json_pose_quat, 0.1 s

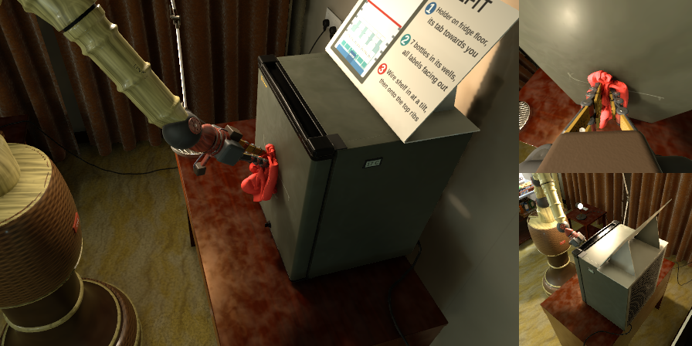R 732 -54 1063, 70 31 -65, 40 -92 -1, 14. Base. Camera 561 -840 1780, 15 71 -69, 98 -17 5
{"arm": {"position": [0.732, -0.054, 1.063], "rotation": [0.088, -0.889, -0.182, -0.411], "gripper": 0.014}, "base": [0.000, 0.000, 0.000]}

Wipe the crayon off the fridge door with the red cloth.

{"arm": {"position": [0.743, -0.110, 1.060], "rotation": [0.083, -0.888, -0.180, -0.415], "gripper": 0.008}}
